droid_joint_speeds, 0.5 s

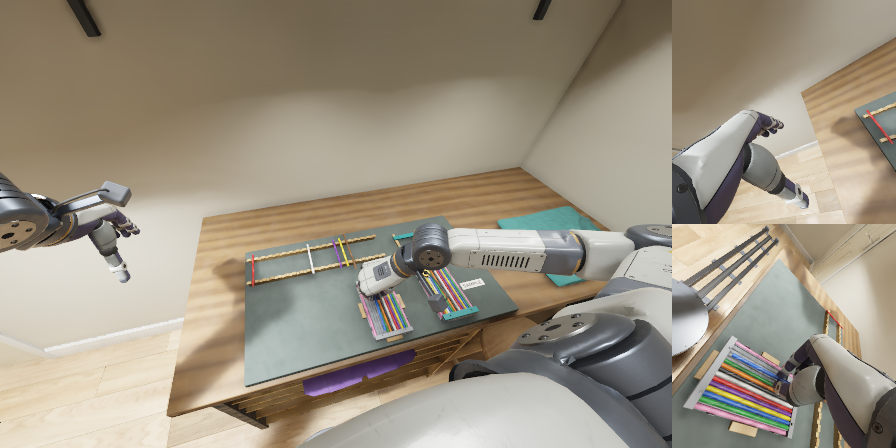R joints 17 79 -46 131 71 -45 -30, 358 -251 857, 11 -13 -99, 29 95 -9, 0, tips 15 37 124, 16 53 126, 7 44 72, -10 40 64, -22 40 57. L joints 89 55 -80 118 61 -82 64, 546 201 1069, 0 0 -100, -100 0 0, 96, tips 15 12 123, 21 -106 124, 4 -106 125, -13 -107 122, -28 -104 102. Torso joints 717. Base. Camera 124 -34 1430, 64 -30 -71, -42 -91 0

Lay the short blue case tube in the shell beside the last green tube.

[0.00, -0.02, -0.01, -0.02, 0.01, -0.02, -0.05, 1.00, 0.000, 0.000, 0.000, 0.000, 0.000, 0.000, 0.000, 0.000, 0.000, 0.000, 0.000, 0.000, 0.000, 0.000, 0.000, 0.00, 0.00, 0.00, 0.00, 0.00, 0.00, 0.00, 0.00, 0.000, 0.000, 0.000, 0.000, 0.000, 0.000, 0.000, 0.000, 0.000, 0.000, 0.000, 0.000, 0.000, 0.000, 0.000, 0.000, 0.000, 0.000, 0.000]
